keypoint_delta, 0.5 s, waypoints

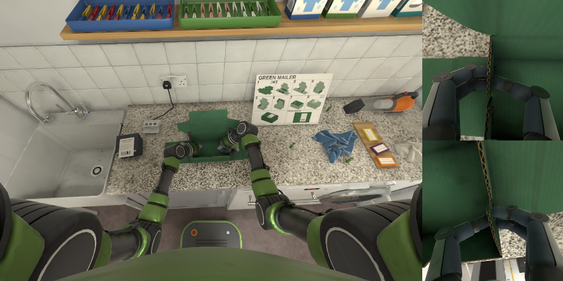R 93 865 428, 2 100 2, 100 -2 -1, 0, tips 0 -7 128, 12 6 130, -12 10 131. L -115 869 479, -11 77 63, 99 11 3, 0, tips 0 4 123, 12 -11 130, -12 -9 129. Base. Head 0 60. Camera 895, 0 86 50, 100 0 0

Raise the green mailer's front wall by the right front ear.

R499507501499499499499500499t500506497i500494496m500487493 L492513501519497504510501502t500496500i500510496m500508497 B500500500
